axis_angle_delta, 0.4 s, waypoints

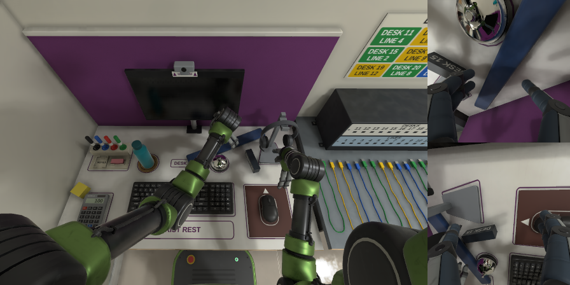R 457 -271 852, 15 1 -99, -99 -7 -15, 126, tips 0 -78 145, 12 76 145, -12 76 145. L 618 -62 825, 6 -25 -97, 73 67 -13, 81, tips 0 49 146, 12 -49 147, -12 -49 147. Base. Head 0 57. Camera 103 -2 1599, 54 0 -84, 0 -100 0

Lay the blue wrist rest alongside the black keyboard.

right position: 0.0 0.0 0.0; thumb: 0.0 0.0 0.0; index: 0.0 0.0 0.0; middle: 0.0 0.0 0.0
left position: 0.6 -0.4 -2.7; rotation: 0.43 -0.14 -0.89 21.7; gripper: 8.2; thumb: 0.0 0.0 0.0; index: 0.0 0.0 0.0; middle: 0.0 0.0 0.0
base: 0.0 0.0 0.0
head: 0.1 0.0
